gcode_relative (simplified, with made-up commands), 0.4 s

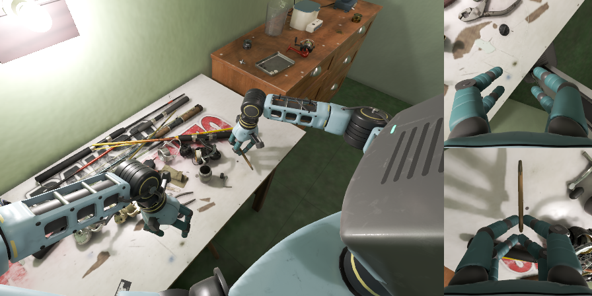R 545 -95 49, 8 6 -100, -16 99 5, 2, tips 19 -5 130, 19 14 131, -19 6 131, -19 -6 131. L 317 204 113, -10 -17 -98, -44 -87 20, 48, tips 19 32 131, 19 -32 131, -19 -32 131, -19 32 131. Camera 60 190 734, 58 -25 -78, -36 -93 3

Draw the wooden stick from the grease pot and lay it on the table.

T1 G91 G1 X0.3 Y-4.9 Z-20.4 A-2.1 B4.1 C0.7 S0.0
T2 G91 G1 X-20.1 Y-13.1 Z-43.1 A-1.6 B0.4 C-4.2 S48.0
